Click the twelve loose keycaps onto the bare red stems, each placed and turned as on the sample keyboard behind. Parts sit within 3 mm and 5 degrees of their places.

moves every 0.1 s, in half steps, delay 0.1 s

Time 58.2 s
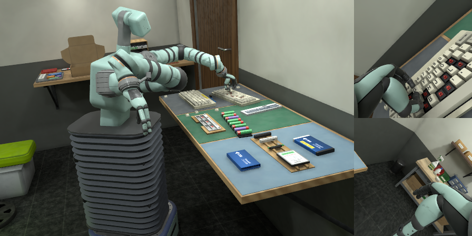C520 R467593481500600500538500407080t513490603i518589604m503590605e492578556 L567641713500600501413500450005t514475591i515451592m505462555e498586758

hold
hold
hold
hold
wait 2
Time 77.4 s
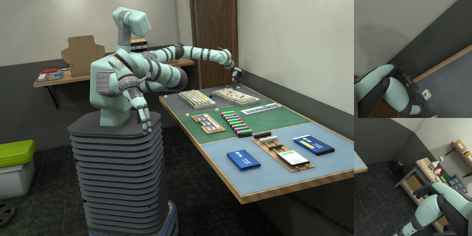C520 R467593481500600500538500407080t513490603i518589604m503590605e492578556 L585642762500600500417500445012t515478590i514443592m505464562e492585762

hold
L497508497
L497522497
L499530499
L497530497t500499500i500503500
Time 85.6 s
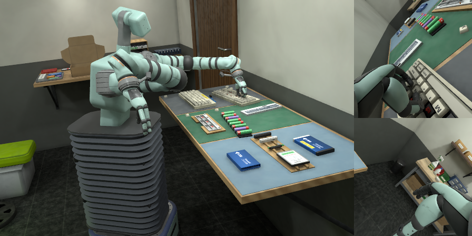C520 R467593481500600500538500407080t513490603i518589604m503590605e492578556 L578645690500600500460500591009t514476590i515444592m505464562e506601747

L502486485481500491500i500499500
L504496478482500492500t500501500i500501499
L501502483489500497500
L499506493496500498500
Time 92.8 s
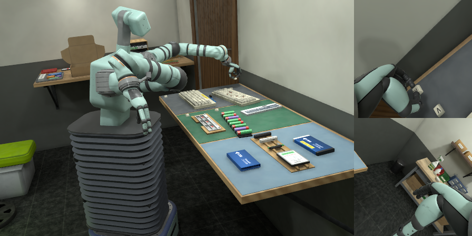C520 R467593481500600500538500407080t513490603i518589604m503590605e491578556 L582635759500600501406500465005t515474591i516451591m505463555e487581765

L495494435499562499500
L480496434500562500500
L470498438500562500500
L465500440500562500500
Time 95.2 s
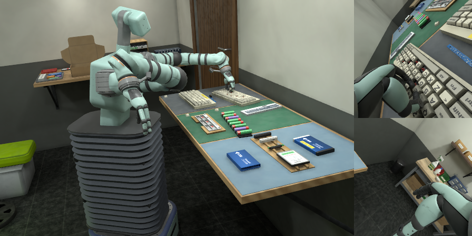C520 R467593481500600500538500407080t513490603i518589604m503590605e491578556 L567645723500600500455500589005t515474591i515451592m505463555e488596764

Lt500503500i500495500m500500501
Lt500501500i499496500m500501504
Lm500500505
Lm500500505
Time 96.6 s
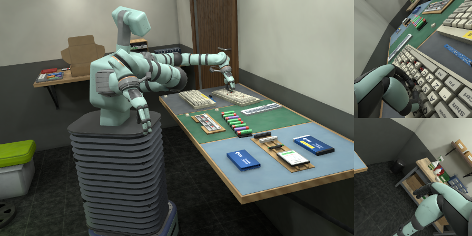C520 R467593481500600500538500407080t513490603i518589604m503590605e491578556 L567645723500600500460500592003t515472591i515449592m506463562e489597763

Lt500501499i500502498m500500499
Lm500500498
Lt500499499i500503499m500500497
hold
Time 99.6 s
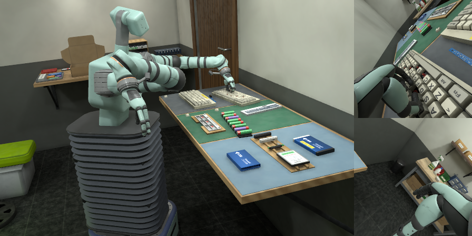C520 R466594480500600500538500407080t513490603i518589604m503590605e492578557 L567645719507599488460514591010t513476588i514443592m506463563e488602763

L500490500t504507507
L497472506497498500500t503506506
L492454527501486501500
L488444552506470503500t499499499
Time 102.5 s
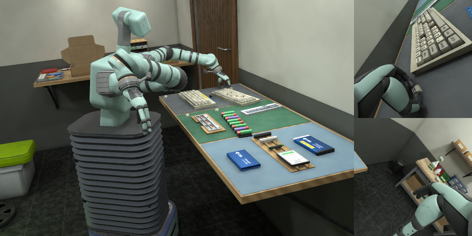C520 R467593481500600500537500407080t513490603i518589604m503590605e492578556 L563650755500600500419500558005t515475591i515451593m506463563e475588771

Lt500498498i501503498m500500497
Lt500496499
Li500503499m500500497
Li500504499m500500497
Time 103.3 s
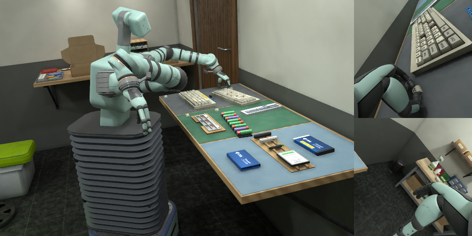C520 R467593481500600500538500407080t513490603i518589604m503590605e492578556 L563650755500600500419500558005t514475591i515451592m506463557e475588771

L496462498
L496456496500498500500
L499450482500490500500
L503446465500478500500
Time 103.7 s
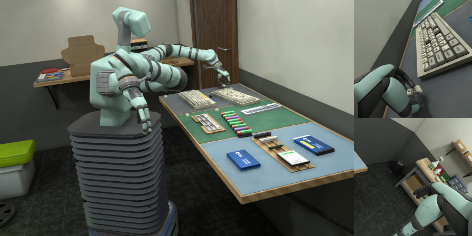C520 R467593481500600500538500407080t513490603i518589604m503590605e492578556 L564642755500600500418500557005t514475591i515451592m506463556e475582771

L503458443501464501500
L503474429500452503500
L504486424499446501500
L506494424499442499500
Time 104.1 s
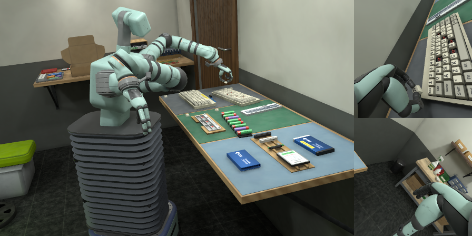C520 R467593481500600500537500407080t513490603i518589604m503590605e492578556 L565635742499600501405498530005t514475591i515451592m506463556e476568768

L509500424499438499500
L512506427499436499500
L510514437500438497500
L507520451501444499500
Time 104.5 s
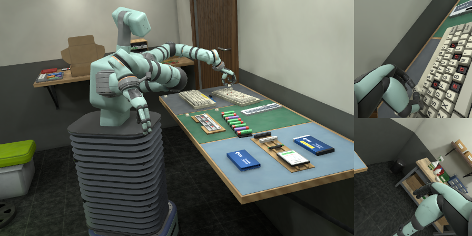C520 R467593481500600500538500407080t513490603i518589604m503590605e492578556 L567637726499600500401499485005t514475591i515451592m506463556e483581767

L501522469501456499500
L498520486501468499500
L497512497500482500500
L497502500500492500500
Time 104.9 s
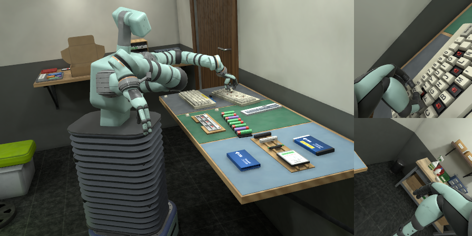C520 R467593481500600500538500407080t513490603i518589604m503590605e492578556 L568642720500600500410500456005t514475591i515451592m506463556e492593762

hold
hold
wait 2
L499498501
L497498503
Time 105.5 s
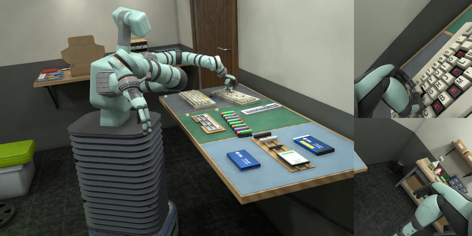C520 R467593481500600500537500407080t513490603i518589604m503590605e492578556 L568642720500600500411500455005t514475591i515451592m506463556e493594761

hold
hold
hold
L499502499
L499506499
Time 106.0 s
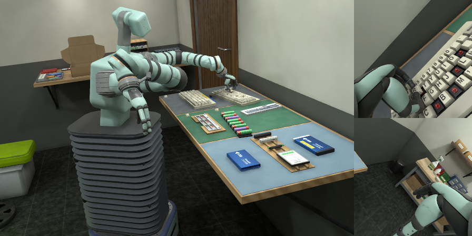C520 R467593481500600500538500407080t513490603i518589604m503590605e492578556 L568642720500600500411500455005t514475591i515451592m506463556e493594761

L499508499
L499506499i501503498m500500499
L499500501499502499500t500499500i500501500
Lt500501500i500499500m500500501
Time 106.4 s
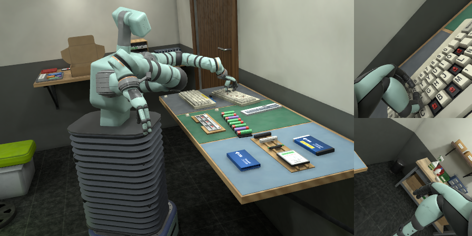C520 R467593481500600500538500407080t513490603i518589604m503590605e492578556 L569645720500600500411500455005t514475591i515451592m506463555e492595761

L497498500500500500500t500502500i500498500m500500501
Lt500503500i500497500
Lt500503500i500496500
Li499496500
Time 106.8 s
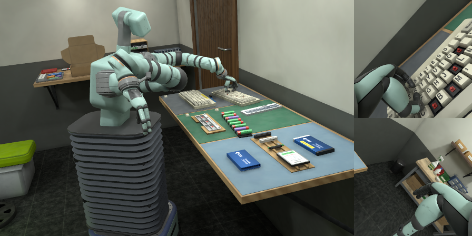C520 R467593481500600500538500407080t513490603i518589604m503590605e492578556 L568645720500600500411500455008t514477591i515449592m506463556e492595761

hold
Li499498500
hold
hold
L500490500503500492500t499502500i499495500m500500503
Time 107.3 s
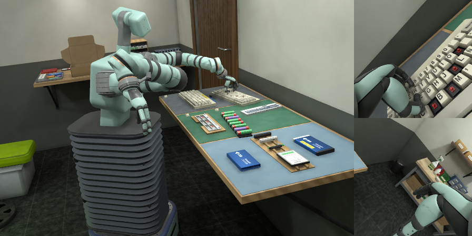C520 R467593481500600500538500407080t513490603i518589604m503590605e492578556 L568645720500600500411500455011t514478591i515446592m506463556e492595761

L504484502508500485500m500500504
L513488505509500481500t500500499i500498500m500500505
L518496508508500482500t500498500
L514502506506500489500
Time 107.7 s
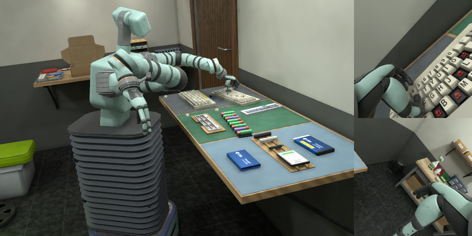C520 R467593481500600500538500407080t513490603i518589604m503590605e492578556 L571643721511599505411512455014t514480590i514442592m506463560e492595761

L503506503m500500501
L497512500
L497520500
L499528501t501501501
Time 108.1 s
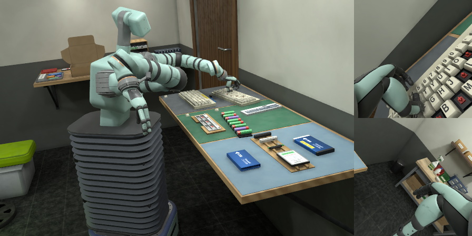C520 R467593481500600500538500407080t513490603i518589604m503590605e492578556 L572644721514599507412516456011t514477589i514443592m506463562e492597761

L500534503
L501534504t502504504
Lt502505505
Lt502506506
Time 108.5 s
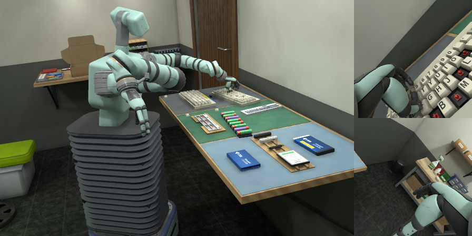C520 R466594480500600500538500407080t513490603i518589604m503590605e492578556 L572645721514599507412515456009t513474587i514443592m506463562e492598761

Lt503507506
L501532504t503508507
L501534504
L501536504t503509507
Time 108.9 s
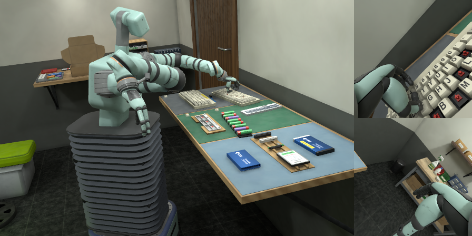C520 R466594480500600500538500407080t513490603i518589604m503590605e492578556 L572645721513599506412515456009t513475588i514443592m506463562e493598761

L501538504t504510507
hold
Lt504511508
Lt505512508
L501536504t505513508
L501524504
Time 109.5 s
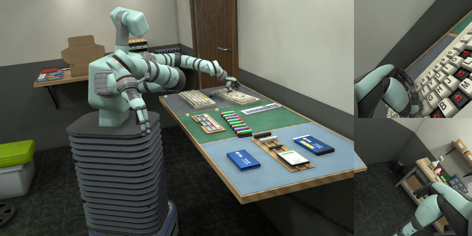C520 R466594480500600500538500407080t513490603i518589604m503590605e492578556 L572645721513599506412515456009t513475588i514443592m506463562e493598761

L503510503t505514508
L501494501
L497476497501502499500t504513506
L488460484499514501500t504511503
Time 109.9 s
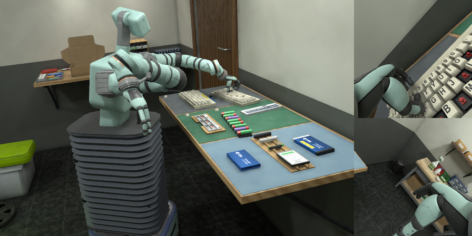C520 R467593481500600500538500407080t513490603i518589604m503590605e492578556 L573644722513599507411515456014t515479593i514443592m506463562e493597761

L479450471497530506500t500501499
L471462459497546508500t497492496
L467478446497558508500t496490495
L465490440498562510500t497492496
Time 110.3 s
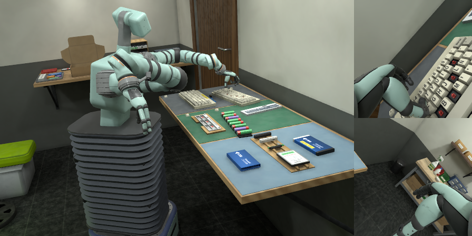C520 R467593481500600500537500407080t513490603i518589604m503590605e492578556 L569636716510599503404510475021t517486595i514443592m506463562e490590763

L463496442499562511500
L462498440499562511500
L459498440501564510500
L456496443501564507500
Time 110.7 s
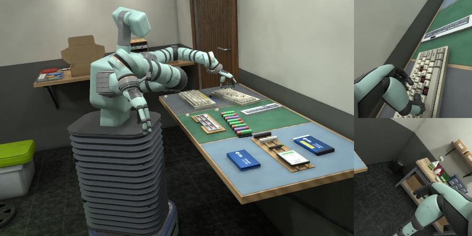C520 R467593481500600500537500407080t513490603i518589604m503590605e492578556 L561635702503600500402503522013t514478591i514443592m506463562e488587764

L454496444500562503500
L452498444499562501500
L449500447499564501500
L449498449499564501500
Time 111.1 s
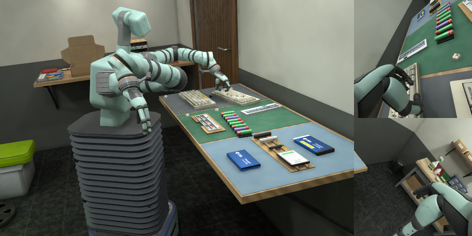C520 R467593481500600500537500407080t513490603i518589604m503590605e492578556 L552635690500600501423500564012t514478591i514443592m506463562e489588764

L447498451499564501500
L444498451499564501500
L443498452499562501500
L443498455499562501500
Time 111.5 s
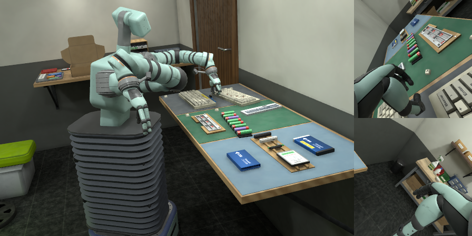C520 R467593481500600500538500407080t513490603i518589604m503590605e492578556 L540635679500600500461500592013t514478591i514443592m506463562e492593762

L441498456500564500500
L441498456500564500500
L440498458500562503500
L440498460500562503500
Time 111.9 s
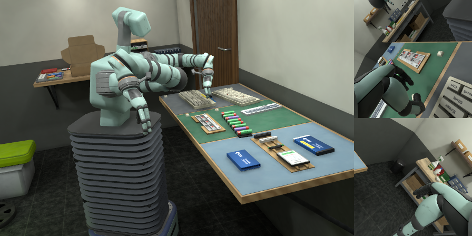C520 R467593481500600500537500407080t513490603i518589604m503590605e492578556 L528635670501600500508500600013t514478591i514443592m506463562e498599756

L440498460500562500500
L440498460500562500500
L441500462500562500500
L441506465500562500500
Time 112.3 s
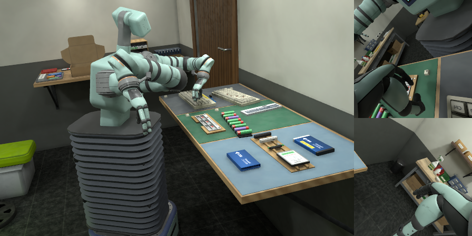C520 R467593481500600500537500407080t513490603i518589604m503590605e492578556 L515635661500600500553499585013t514478591i514443592m506463562e507603746

L445512466500560503500
L455516474500556503500
L467518481500550500500
L478520488500540500500
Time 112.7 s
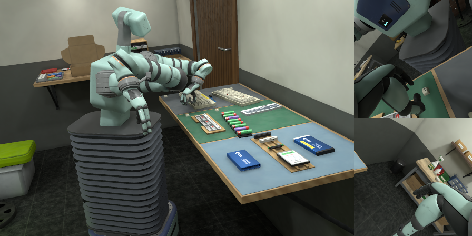C520 R467593481500600500537500407080t513490603i518589604m503590605e492578556 L504638654500600500585500552013t514478591i514443592m506463562e514607733

L487518495500528500500
L494508500500516500500
hold
hold
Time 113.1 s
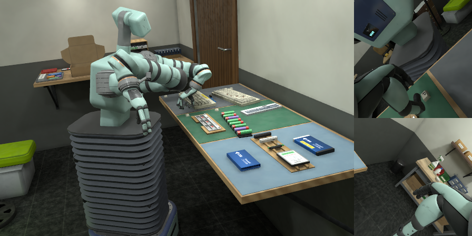C520 R467593481500600500538500407080t513490603i518589604m503590605e492578556 L501642652500600501595500531013t514478591i514443592m506463562e517610727

L499512501e493518498
L499526501500502500500
L499530501
L499530501t500499500i500503500
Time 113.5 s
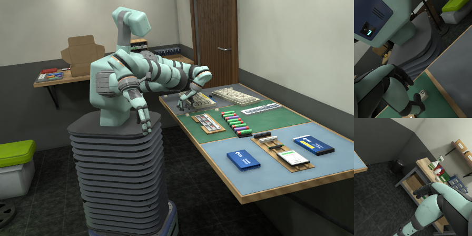C520 R467593481500600500537500407080t513490603i518589604m503590605e491578556 L501646652500600501595500530013t514478591i514443592m506463562e515614726

L499522501499500499500t500497500i500505500
L499512501i500505500
L499504501t500497500i501505500
Lt500497500i501506500
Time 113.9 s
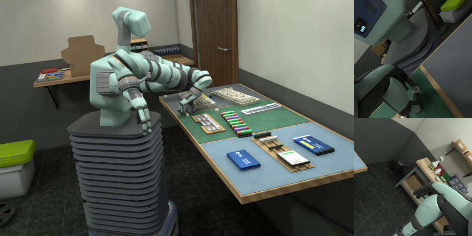C520 R467593481500600500538500407080t513490603i518589604m503590605e492578556 L501650652500600500595500530009t514476591i515447592m506463562e514616727

Li501506500
Lt500497500i500506500
Lt500500499i500502498
Lt501497498i501503497m500500498
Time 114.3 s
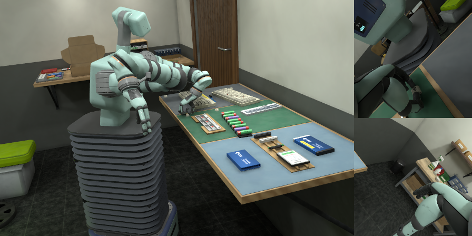C520 R467593481500600500537500407080t513490603i518589604m503590605e492578556 L501650652500600500595500530005t514475591i515451593m506463562e514616727

Lm500500497
Lt501495498i501505498
Lt500495498m500500497
Lm500500497
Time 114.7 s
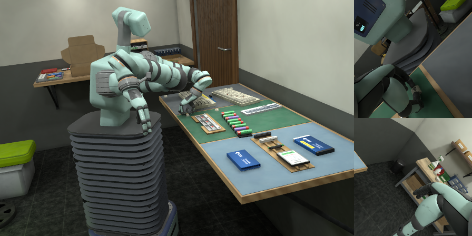C520 R467593481500600500538500407080t513490603i518589604m503590605e492578556 L501650652500600500595500530005t515475591i516451592m506463559e514616727

L499494501
L499478501
L499456501m500500498
L499438501
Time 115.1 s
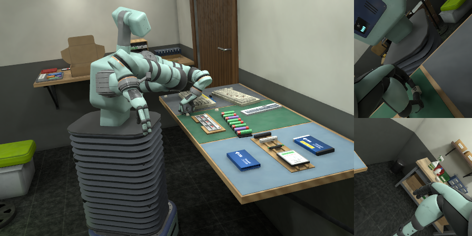C520 R467593481500600500538500407080t513490603i518589604m503590605e492578556 L501649652500600500595500530005t515475591i515451592m506463557e514615727

L497430500
L499440501
L499458501
L499478501
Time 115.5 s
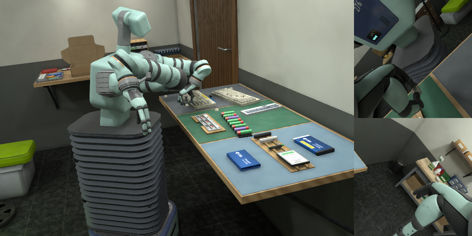C520 R467593481500600500537500407080t513490603i518589604m503590605e492578556 L501635652501600500595499530005t515475591i515451593m506463555e518605727

hold
hold
hold
B501498500
B503493502
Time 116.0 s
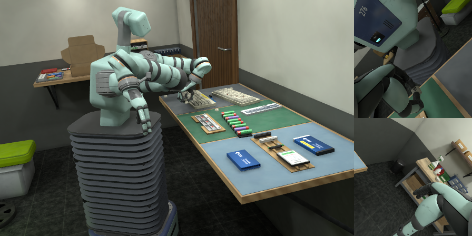C520 R467593481500600500538500407080t513490603i518589604m503590605e492578556 L501633652500600500595500530005t515475591i515451593m506463555e519603726

L499496499 B507487505
B511479507
B515472509
B519466511
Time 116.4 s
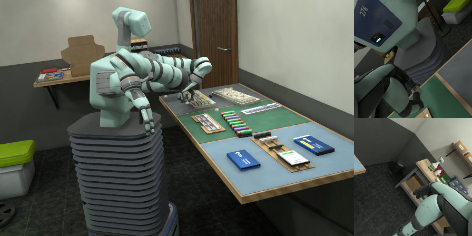C520 R470593476500600499539499408080t513490603i518589604m503590605e494578551 L502633648500600500595500531005t515475591i515451593m506463555e519603722

B522461513
B524455515
B527450517
B529446518
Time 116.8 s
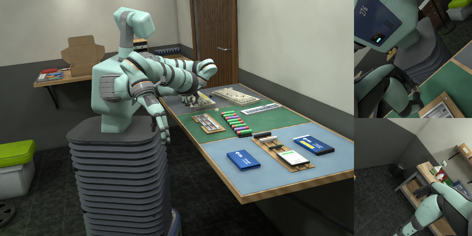C520 R482593459500600500542500409080t513490603i518589604m503590605e503578536 L507633632500600500594500535005t515475591i515451593m506463555e521603707

B531443519
B533441520
B534440520
B534439520
